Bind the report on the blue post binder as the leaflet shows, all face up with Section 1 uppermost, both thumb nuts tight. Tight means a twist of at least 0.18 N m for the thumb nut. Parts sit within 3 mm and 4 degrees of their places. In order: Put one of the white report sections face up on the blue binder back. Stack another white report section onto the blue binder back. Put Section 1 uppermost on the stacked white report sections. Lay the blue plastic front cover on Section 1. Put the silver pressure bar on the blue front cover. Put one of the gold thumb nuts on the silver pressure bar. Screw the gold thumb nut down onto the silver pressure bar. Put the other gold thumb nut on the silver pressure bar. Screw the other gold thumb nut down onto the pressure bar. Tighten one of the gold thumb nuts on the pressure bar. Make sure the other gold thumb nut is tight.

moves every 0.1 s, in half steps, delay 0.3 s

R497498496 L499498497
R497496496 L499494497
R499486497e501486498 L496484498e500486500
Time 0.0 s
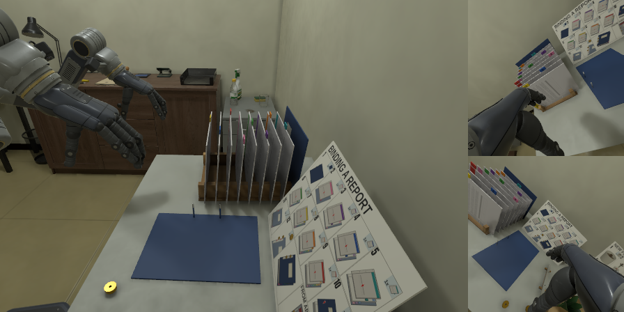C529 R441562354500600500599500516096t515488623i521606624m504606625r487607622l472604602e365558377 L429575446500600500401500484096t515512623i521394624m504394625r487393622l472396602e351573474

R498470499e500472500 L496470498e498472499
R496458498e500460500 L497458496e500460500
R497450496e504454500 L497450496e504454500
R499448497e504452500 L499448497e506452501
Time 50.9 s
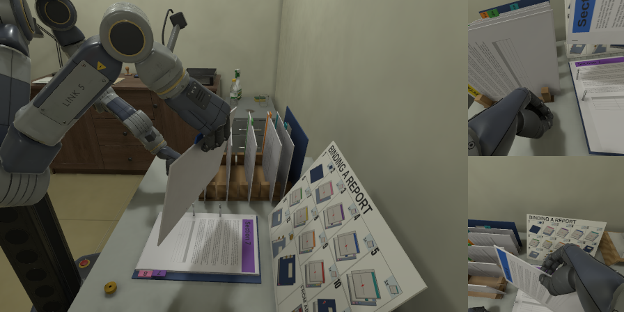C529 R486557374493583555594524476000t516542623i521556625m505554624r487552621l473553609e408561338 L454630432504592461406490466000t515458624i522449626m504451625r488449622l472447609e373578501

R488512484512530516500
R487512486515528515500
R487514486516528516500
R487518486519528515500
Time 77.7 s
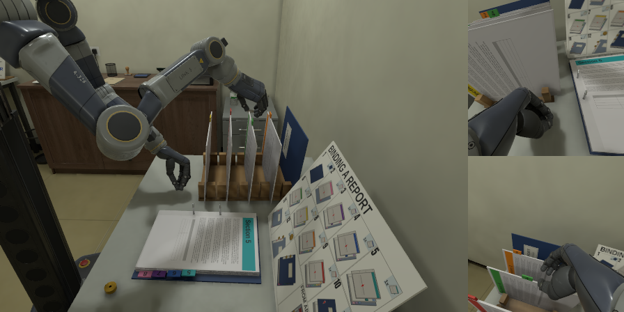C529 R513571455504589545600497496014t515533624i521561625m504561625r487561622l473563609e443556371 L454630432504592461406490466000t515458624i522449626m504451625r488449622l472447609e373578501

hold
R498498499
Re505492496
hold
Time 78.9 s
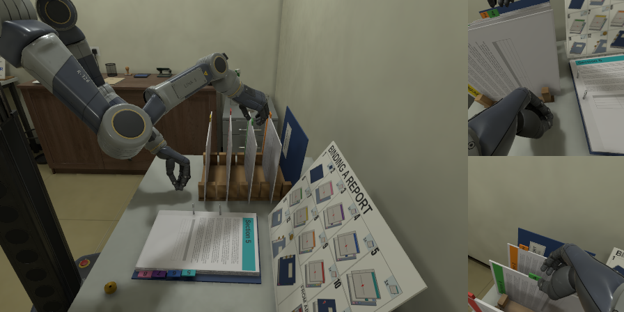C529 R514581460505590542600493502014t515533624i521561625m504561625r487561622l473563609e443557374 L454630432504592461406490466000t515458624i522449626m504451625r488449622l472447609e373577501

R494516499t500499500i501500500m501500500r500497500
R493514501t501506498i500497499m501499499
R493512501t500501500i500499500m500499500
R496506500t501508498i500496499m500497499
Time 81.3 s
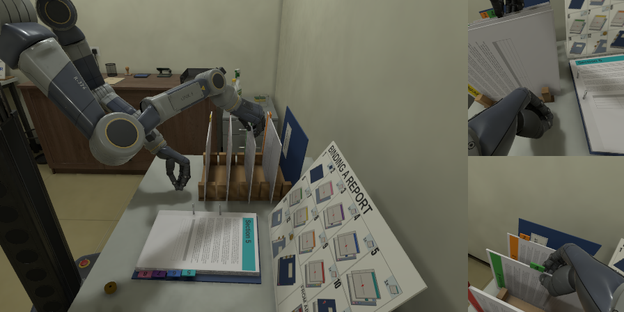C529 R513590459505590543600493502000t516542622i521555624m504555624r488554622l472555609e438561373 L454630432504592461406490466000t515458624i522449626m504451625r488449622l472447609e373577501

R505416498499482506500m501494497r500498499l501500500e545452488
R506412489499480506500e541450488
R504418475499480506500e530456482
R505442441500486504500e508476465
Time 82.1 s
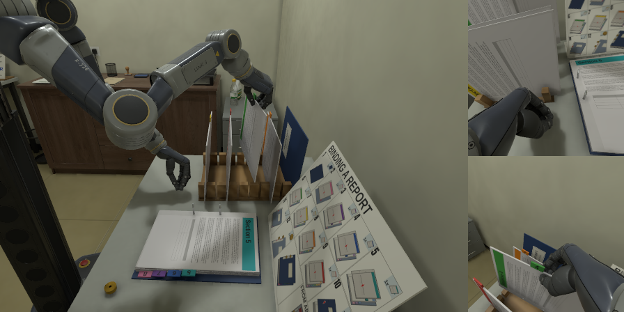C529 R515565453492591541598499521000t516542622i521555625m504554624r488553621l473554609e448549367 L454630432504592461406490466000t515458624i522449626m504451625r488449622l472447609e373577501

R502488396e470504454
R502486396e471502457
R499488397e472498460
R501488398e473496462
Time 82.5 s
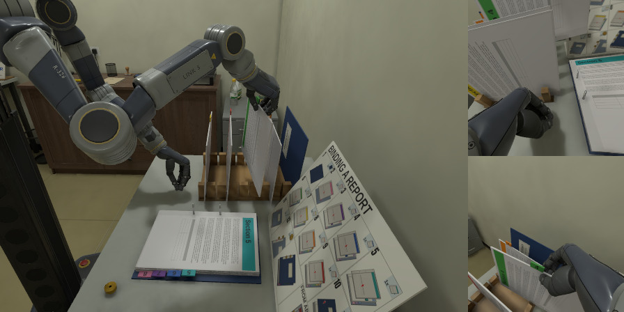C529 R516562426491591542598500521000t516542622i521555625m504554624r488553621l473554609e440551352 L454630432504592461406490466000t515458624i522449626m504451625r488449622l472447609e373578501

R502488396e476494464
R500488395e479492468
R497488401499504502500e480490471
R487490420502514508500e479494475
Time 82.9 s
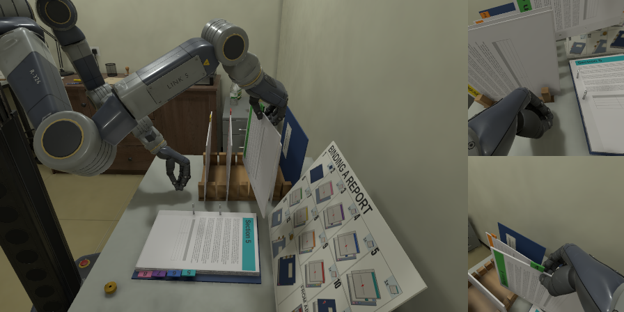C529 R516560406491591542598500521000t516542622i521555625m504554624r488553621l473554609e434551346 L454630432504592461407490466000t515458624i522449626m504451625r488449622l472447609e373577501

R474492438505522512500i500487494r500499500
R466494461506528515500
R465496476505532516500
R466498484507532517500
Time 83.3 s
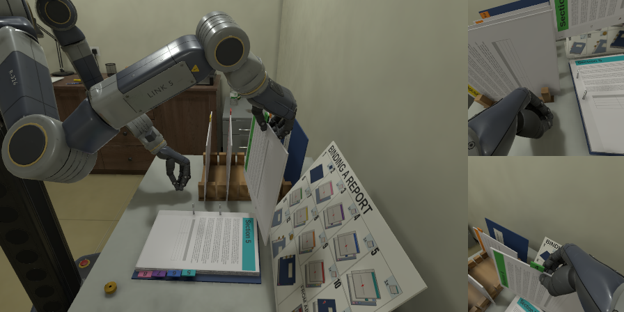C529 R515558382491590544599503514000t516542622i521555625m504554624r488553621l473554609e427550338 L454630432504592461406490466000t515458624i522449626m504451625r488449622l472447609e373578501

R466498484507532517500
R466498484507532517500
R466498484507530517500
R466500484508530515500e482506495
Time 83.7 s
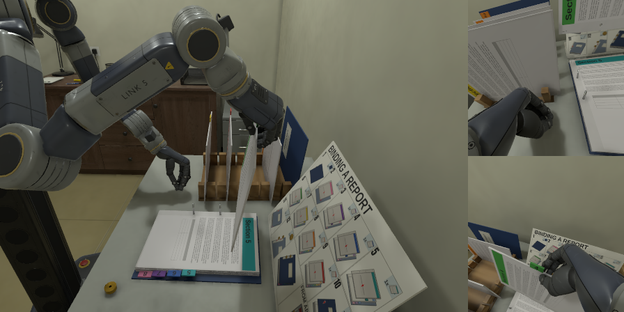C529 R508558377491586550598515491000t516542623i522555624m504554624r487554622l473554609e422553337 L454630432504592461406490466000t515458624i522449626m504451625r488449622l472447609e373578501

R466502484509530516500e480508496
R466504484511530517500e481510501
R466508484512530516500e479514505
R467510485514530517500
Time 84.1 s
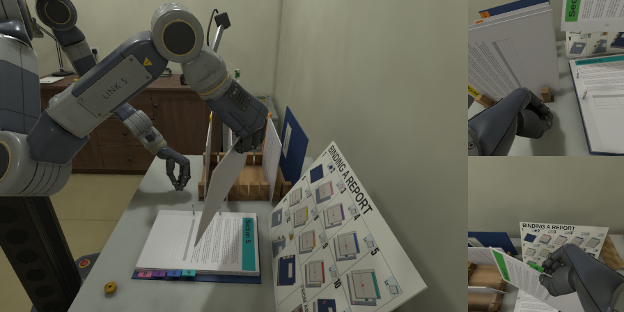C529 R502558374494583556592527471000t516541623i522555624m504554624r487554622l473554609e419555336 L454630432504592461407490466000t515458624i522449626m504451625r488449622l472447609e373578501

R467512485516528516500
R469514485516526516500
R469518485516526516500i498489496
R471520486517528514500
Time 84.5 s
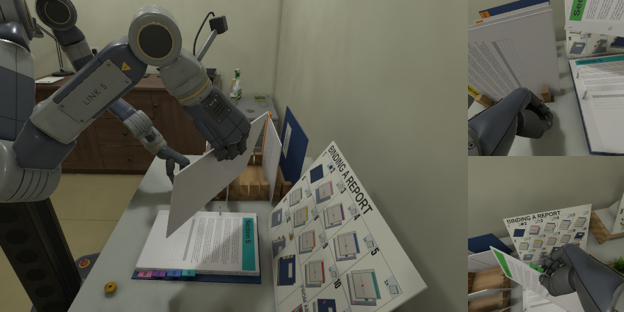C529 R495560370498576565578541454000t516541623i522555624m504554624r487554622l473554609e414558337 L454630432504592461407490466000t515458624i522449626m504451625r488449622l472447609e373578501

R471522486520528513500
R471524486523526512500
R473526487524524511500
R474530488524524511500
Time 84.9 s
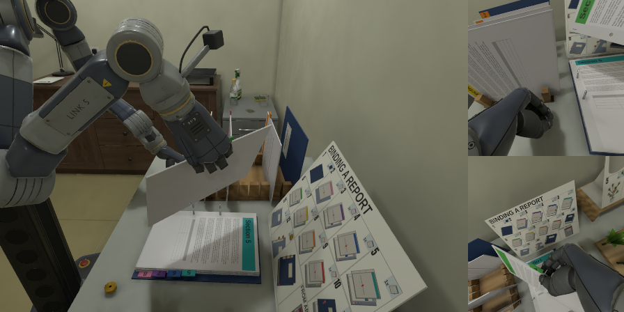C529 R489564367505567574562556445000t516541623i521555625m504554624r487554622l473554609e408564341 L454630432504592461406490466000t515458624i522449626m504451625r488449622l472447609e373577501

R476534489526522512500
R476536489526522512500e469520531
R477540492526522510500t502521490i499488495e470520534
R479544493528520511500
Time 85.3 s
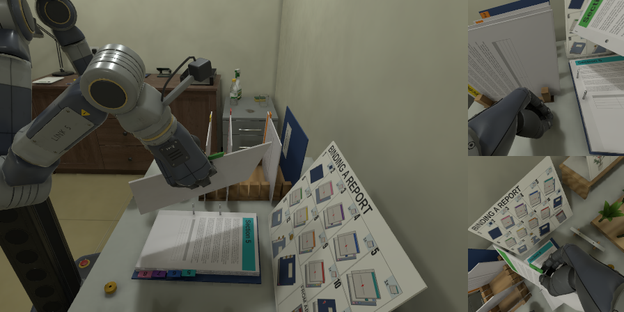C529 R484570364516553583545571446000t516541623i521555625m504554624r487554622l473554609e401570348 L454630432504592461406490466000t515458624i522449626m504451625r488449622l472447609e373577501

R481548492531518510500
R485552494531516510500
R486556497530516507500
R488560498531514506500
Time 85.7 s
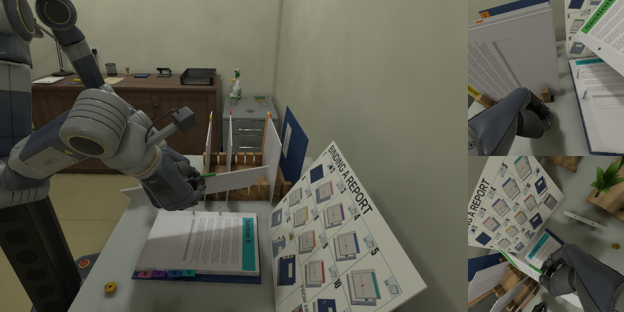C529 R480578362526537589530585456000t516540623i521554624m504554624r487554622l473554609e394575356 L454630432504592461406490466000t515458624i522449626m504451625r488449622l472447609e373578501

R490564497533512507500
R494564499533510507500
R495560502529508505500
R496548503523506504500
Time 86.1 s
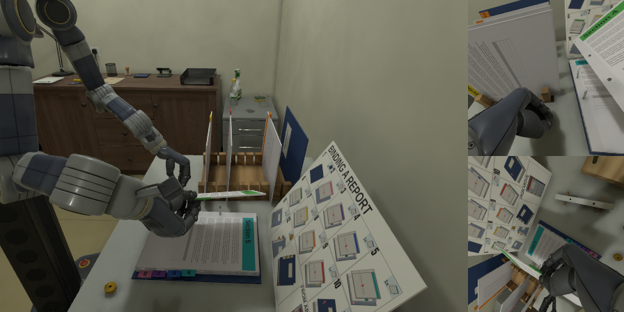C529 R477592361537513592520595478000t516540623i521554624m504554624r487554622l473554609e391578366 L454630432504592461406490466000t515458624i522449626m504451625r488449622l472447609e373578501

R496532503517504502500
R497514501
R497502501
hold
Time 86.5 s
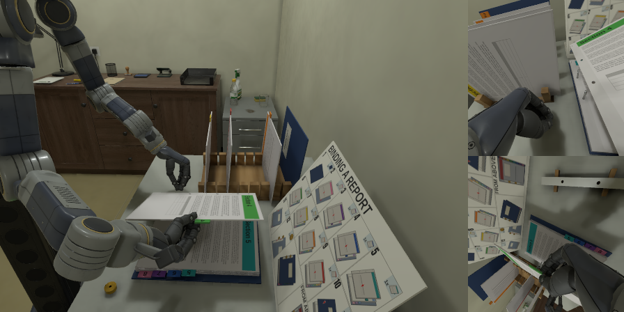C529 R477603361541497591516599496000t516540623i521554624m504554624r487554622l473554609e391578367 L454630432504592461406490466000t515458624i522449626m504451625r488449622l472447609e373578501

hold
R497498501503502499500
hold
R496504503
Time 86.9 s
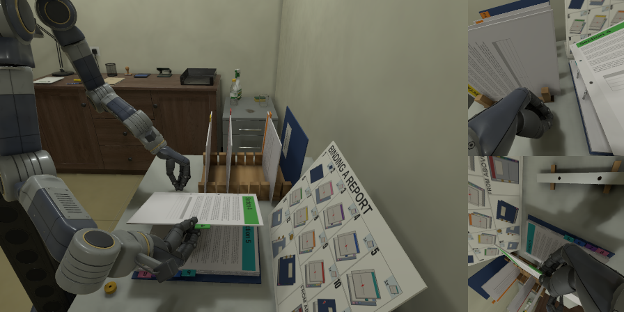C529 R477606360542495591516599499000t516540623i521554624m504554624r487554622l473554609e391578367 L454630432504592461406490466000t515458624i522449626m504451625r488449622l472447609e373578501

R496516503500502500500
R496524503
R496526503501504498500t503523489i499489495
R495518502
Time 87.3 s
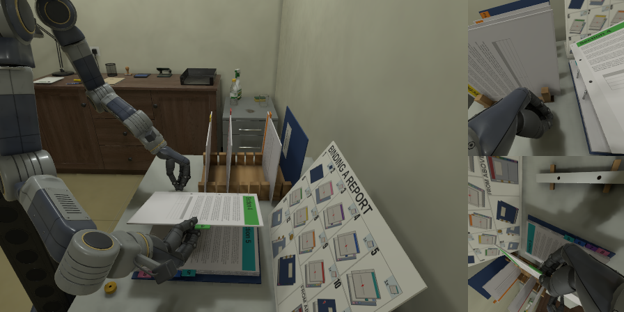C529 R477606360543494590516599499000t516540623i521554624m504554624r487554622l473554609e391578367 L454630432504592461406490466000t515458624i522449626m504451625r488449622l472447609e373578501

R496506500
R497500501
hold
hold
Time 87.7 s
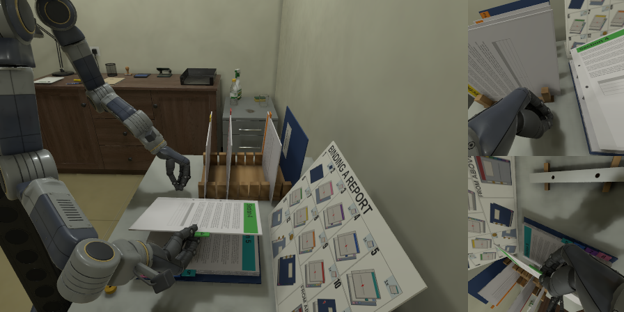C529 R476612361545493589517599499000t516540623i521554624m504554624r487554622l473554609e391579368 L454630432504592461406490466000t515458624i522449626m504451625r488449622l472447609e373578501

hold
hold
R499496502
hold
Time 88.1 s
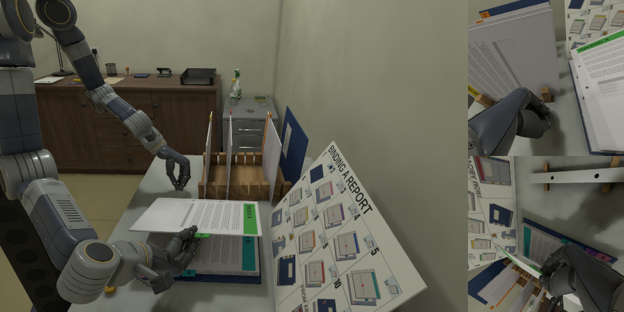C529 R477612361545494589516599499000t516540623i520554624m504554624r487554622l473554609e391579368 L454630432504592461406490466000t515458624i522449626m504451625r488449622l472447609e373578501

hold
R497496501
hold
R497498501
R497506501
R497512501498498499500
R496516503496498498500
R498514504496500500500
R498508504
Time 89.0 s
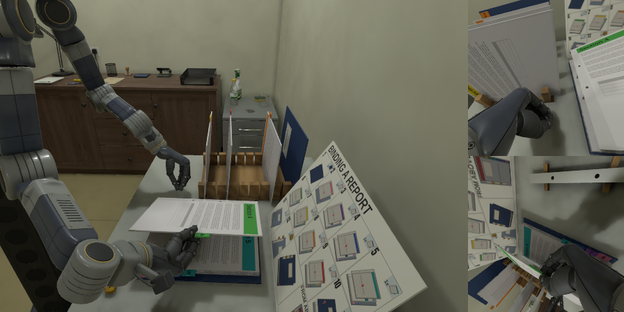C529 R477612361545494589517599499000t516540623i520554624m504554624r487554622l473554609e391579368 L454630432504592461406490466000t515458624i522449626m504451625r488449622l472447609e373578501

hold
hold
hold
R497504501492500502500
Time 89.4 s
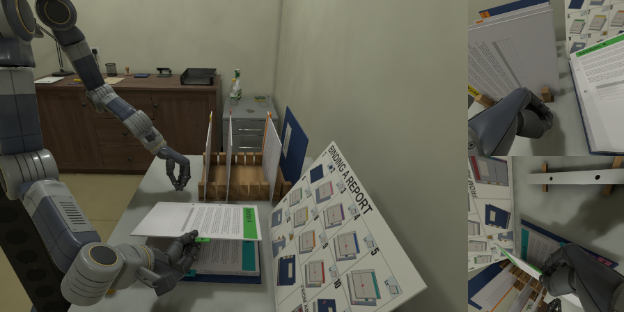C529 R477616361544496590517599496000t516540623i520554624m504554624r487554622l473554609e391579369 L454630432504592461406490466000t515458624i522449626m504451625r488449622l472447609e373578501

R497510501484502505500
R497516501477504508500
R497522501472504510500e501504528
R498526499469502511500
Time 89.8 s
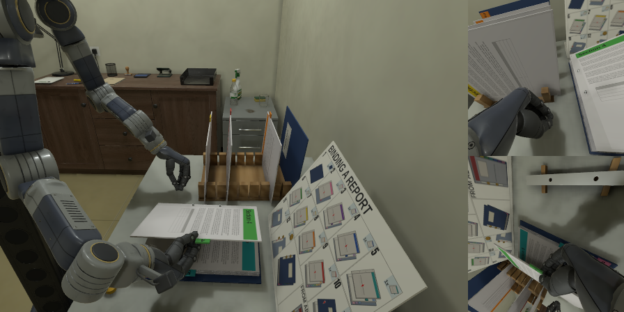C529 R476617361545501589515598491000t516541623i520554624m504554624r487554622l473554609e391579369 L454630432504592461407490466000t515458624i522449626m504451625r488449622l472447609e373578501

R498528499468504512500
R497530496468504512500
R497530496471502511500t501516493i500491496m500496498r500499500
R499524497477502508500t500505498i500496499m500498499
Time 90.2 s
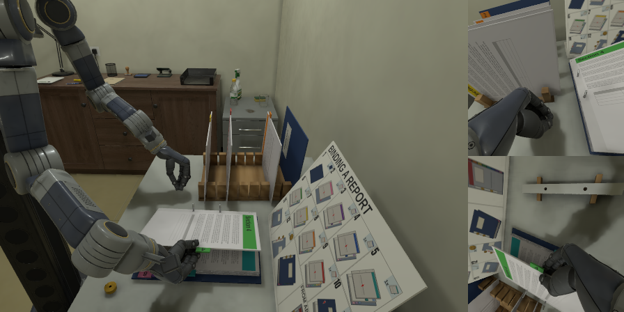C529 R477623361546524586507595470000t516542622i520555624m504554624r487553622l473554609e390580375 L454630432504592461407490466000t515458624i522449626m504451625r488449622l472447609e373577501

R498516499484502505500t500498501i500500499m500501500r500501500l500501500
R498508499t500497501i500501500m500502500r500502500l500502500
Rt500496500i500502499m500503499r500504500l500502500
Rm500504500l500503500
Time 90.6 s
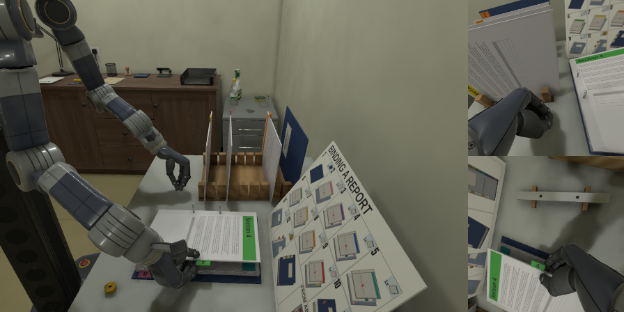C529 R476631359545544577499587451000t516542622i521557625m504555625r487554622l473555609e389580379 L454630432504592461406490466000t515458624i522449626m504451625r488449622l472447609e373577501

Rm500505501
R497502496t500499500i499500500m500505501
R497498480i500499500m500506501r500502500
R495494459500500500500m500507502
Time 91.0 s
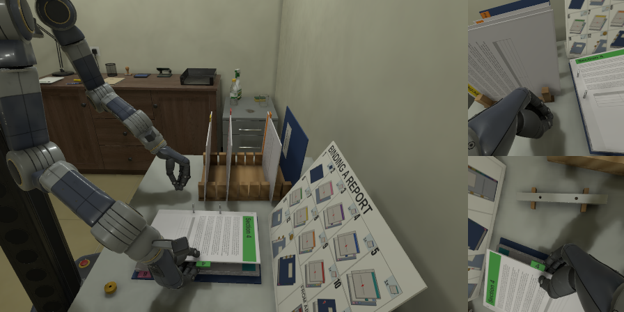C529 R477631359545545577499587450004t516538623i521559624m504555623r487557622l473558609e389580379 L454630432505592461406490466000t515458624i522449626m504451625r488449622l472447609e373577501

R496488448
R497476451499496497500i500499500m500502501
R496454475494490494500t500498501i500500501m500499500r500503500l500504500
R498432499490484490500t499497501i500502501l500505500
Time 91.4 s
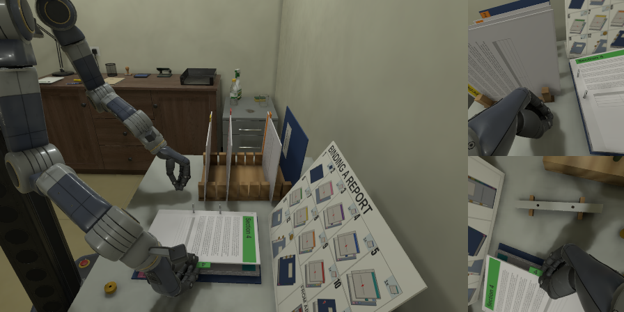C529 R476630353545546577498586450007t516537623i521559624m504561625r487558622l473558609e390580376 L454630432504592461406490466000t515458624i522449626m504451625r488449622l472447609e373577501

R500414516487478486500t499496501l499504500
R500402521485474485500m500501500r500501500
R499398522484474484500i500501500
R501396523485472482500e503498479
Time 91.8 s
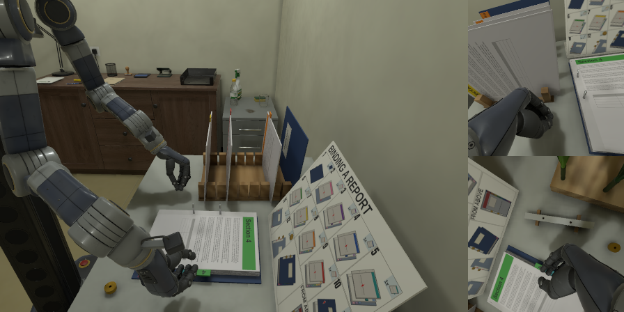C529 R476619349540548578508583445010t516535623i521560625m504561625r487561622l473563609e391579372 L454630432504592461406490466000t515458624i522449626m504451625r488449622l472447609e373577501

R501396523486472483500e507494467
R501398523486472483500e512492466
R501406532485472482500e515490467
R501414539485474482500
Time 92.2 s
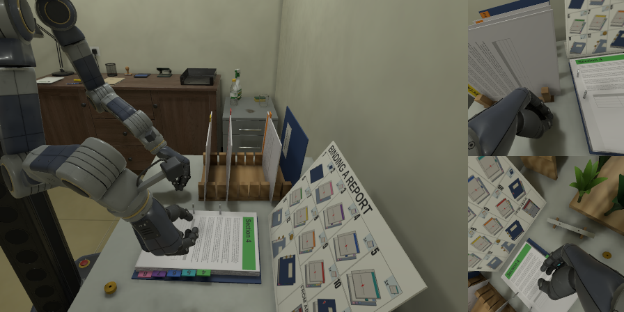C529 R476596354530554579529573439013t515533624i521561625m504562625r487562622l472563609e391579371 L454630432504592461406490466000t515458624i522449626m504451625r488449622l472447609e373578501

R500426550486474483500
R501438560485472485500
R500450571484472484500
R500462580485474482500
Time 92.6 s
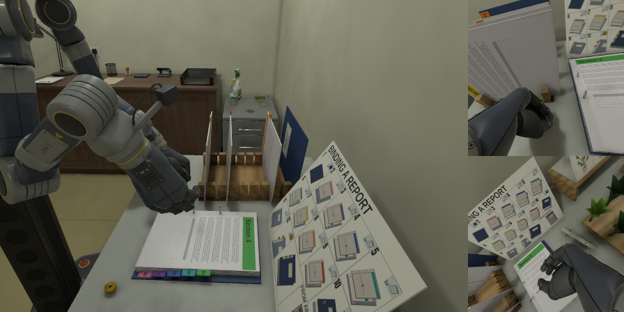C529 R477576361522560577551560439013t515533624i521561625m504562625r487562622l472563609e394577364 L454630432504592461406490466000t515458624i522449626m504451625r488449622l472447609e373578501

R500474591486474483500
R500484600485474485500e503502511
R501492603485474485500e502502513
R500496605486474483500e506504515
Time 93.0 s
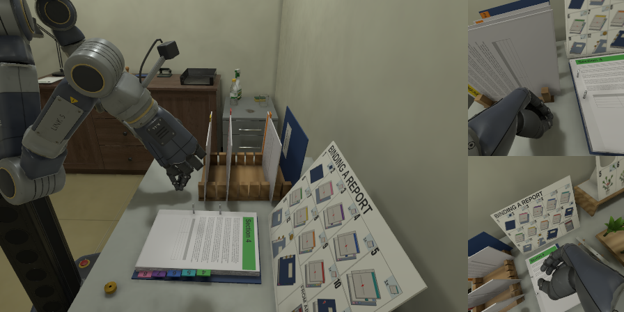C529 R477567377514567573569546444013t515533624i521561625m504562625r487562622l472563609e397577363 L454630432504592461406490466000t515458624i522449626m504451625r488449622l472447609e373578501

R501498607486474483500
R502498606485476485500
R500498605485476485500
R500498605486476483500
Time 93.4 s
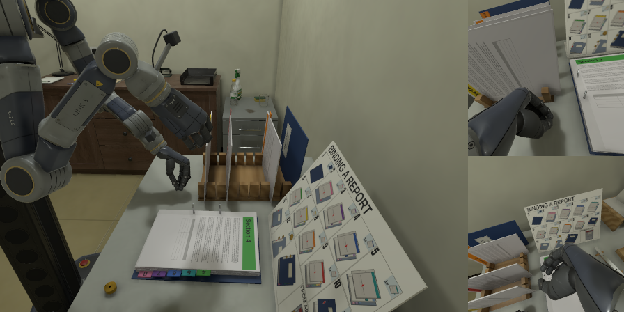C529 R477566400508574566584531456013t515533624i521561625m504562625r487562622l472563609e398577365 L454630432504592461406490466000t515458624i522449626m504451625r488449622l472447609e373577501

R500498605486474483500e556482489
R500496605485474485500
R500498605485476485500
R499502602486476483500
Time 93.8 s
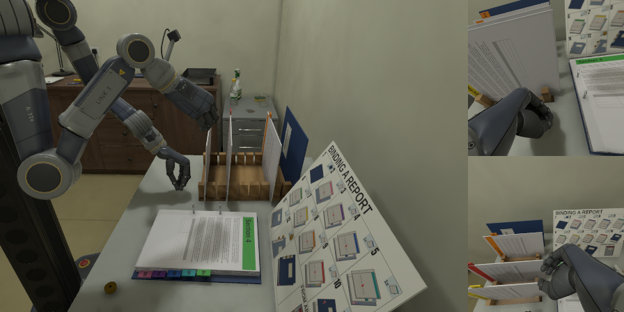C529 R478566424505581558594516470013t515533624i521561625m504562625r487562622l472563609e406576366 L454630432504592461406490466000t515458624i522449626m504451625r488449622l472447609e373578501

R499514586487478486500
R497524569491482488500e531488515
R496536553492484489500
R499542540493486492500
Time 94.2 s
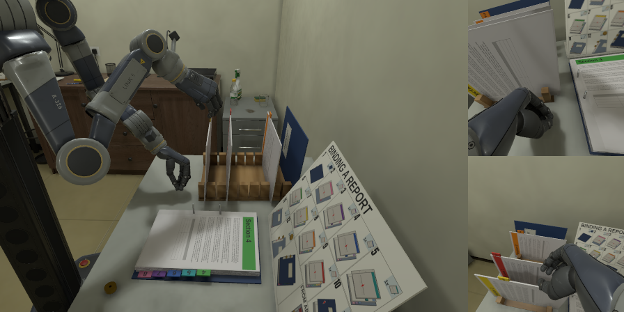C529 R478567448504588548599501490013t515533624i521561625m504562625r487562622l472563609e424570368 L454630432504592461407490466000t515458624i522449626m504451625r488449622l472447609e373578501

R500540530494490494500
R497532521496494495500
R499518511
R498504504501498498500
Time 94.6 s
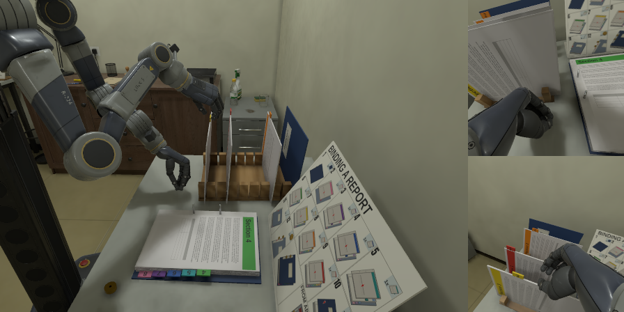C529 R478576458505590543600495501013t515533624i521561625m504562625r487562622l472563609e426570370 L454630432504592461406490466000t515458624i522449626m504451625r488449622l472447609e373578501

hold
hold
hold
hold
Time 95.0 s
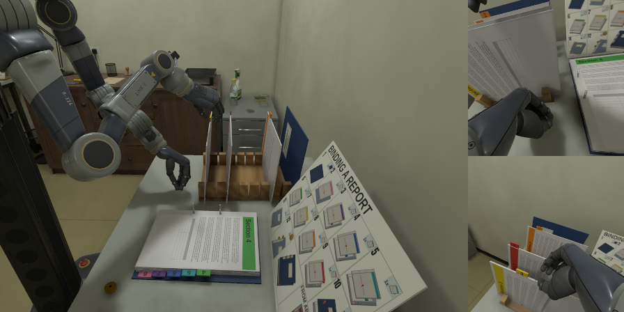C529 R479579459505590543600493503013t515533624i521561625m504562625r487562622l472563609e425570371 L454630432504592461406490466000t515458624i522449626m504451625r488449622l472447609e373578501

R498500499
hold
hold
R498498499
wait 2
R496514500
R496530500
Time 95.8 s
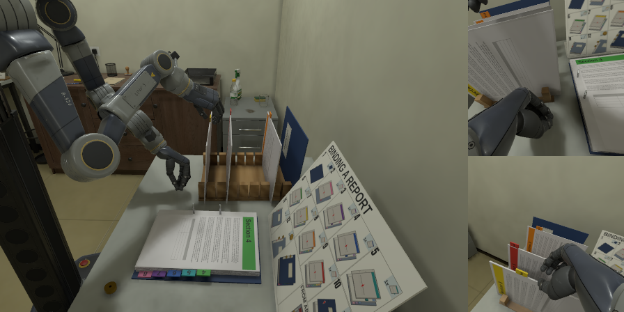C529 R479579459505590543600493502013t515533624i521561625m504562625r487562622l472563609e424570370 L454630432504592461406490466000t515458624i522449626m504451625r488449622l472447609e373578501

R496536500e480508496
R496532500t500503500i500496500m500497500r500496500l500496500
R494524499i500498500m499500500
R494518499t501511497i500494498m500498499
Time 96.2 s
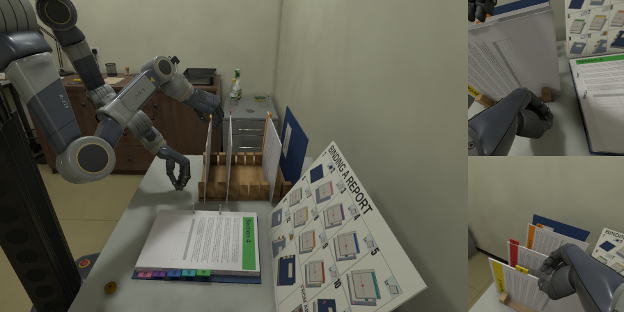C529 R478583459505590543600493503013t515533624i521561625m504562625r487562622l472563609e422572370 L454630432504592461406490466000t515458624i522449626m504451625r488449622l472447609e373578501

R493514501t500501500i500498500m500499500
R493512501t501508497i500495498m500497499
Rt501515494i499490497m500495499r500496500l500497500
R496502498t502521491i499488495m500494498l500496500
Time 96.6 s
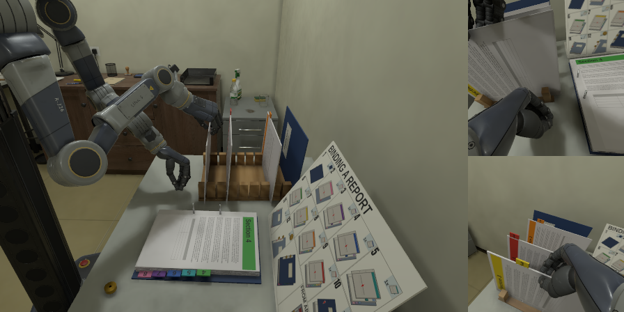C529 R478588459505590543600493503003t516540623i521557624m504560624r487558622l472560609e417573369 L454630432504592461406490466000t515458624i522449626m504451625r488449622l472447609e373578501

R498500499t502518492i499488495
Ri500486494m500495498r501496498l500498500
Rt502517492r501495498l500498500
Rt502518492i499486494
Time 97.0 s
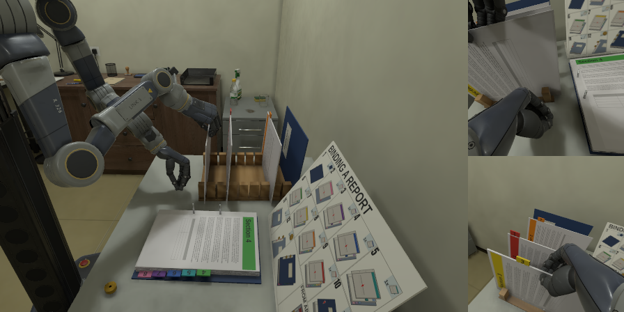C529 R477590459505590543600493503000t516543622i520556625m504556624r487556622l472557609e415574370 L454630432504592461406490466000t515458624i522449626m504451625r488449622l472447609e373578501

Rr500497499
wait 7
R498496499
R498478499499498502500
R503456499499496502500t501518492i500486495r501496498l501498499
R504434500500488504500e561468492
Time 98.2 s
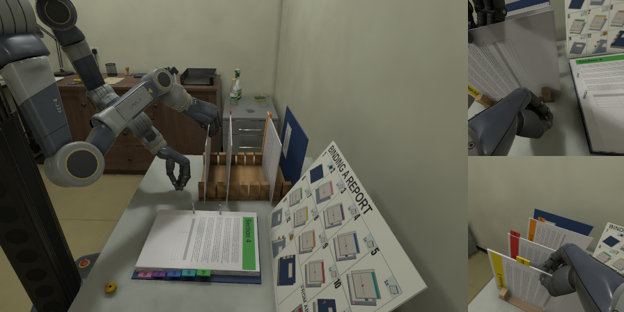C529 R477590459505590543600493503000t516542622i520555624m504555624r487555622l472555609e415574370 L454630432504592461406490466000t515458624i522449626m504451625r488449622l472447609e373578501

R505418498499482506500e574458490
R506414489499480506500t501519492i500485494m501495499r500499499e568456489
R504420475499480506500e553460483
R505442441500488504500e515478465
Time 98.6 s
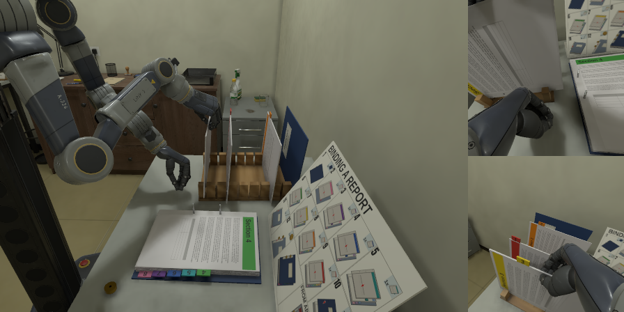C529 R478579459500591542599496509000t516542622i520555625m504555624r488553621l473553609e427568368 L454630432504592461406490466000t515458624i522449626m504451625r488449622l472447609e373577501

R503466411501494503500t501520491m500496498r500499500e475500450
R501480398e454510447
R500486395e449512452
R500490395e448510458
